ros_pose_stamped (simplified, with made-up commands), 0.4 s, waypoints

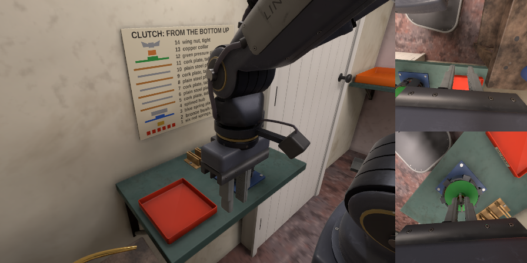R 422 147 100, 0 0 -100, 51 86 0, 12. L 246 303 132, 0 0 -100, -15 99 0, 26. Base. Camera 19 495 408, 79 -43 -43, -49 -87 -4
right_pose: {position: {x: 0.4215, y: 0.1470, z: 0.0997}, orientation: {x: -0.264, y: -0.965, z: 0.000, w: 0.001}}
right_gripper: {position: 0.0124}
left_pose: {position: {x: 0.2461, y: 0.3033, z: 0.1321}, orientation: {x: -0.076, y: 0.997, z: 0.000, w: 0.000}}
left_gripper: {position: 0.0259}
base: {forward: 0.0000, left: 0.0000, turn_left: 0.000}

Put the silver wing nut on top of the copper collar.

right_pose: {position: {x: 0.4219, y: 0.1459, z: 0.0977}, orientation: {x: -0.262, y: -0.965, z: 0.002, w: 0.002}}
right_gripper: {position: 0.0394}
left_pose: {position: {x: 0.2463, y: 0.3035, z: 0.1320}, orientation: {x: -0.076, y: 0.997, z: 0.000, w: 0.001}}
base: {forward: -0.0002, left: -0.0001, turn_left: 0.000}
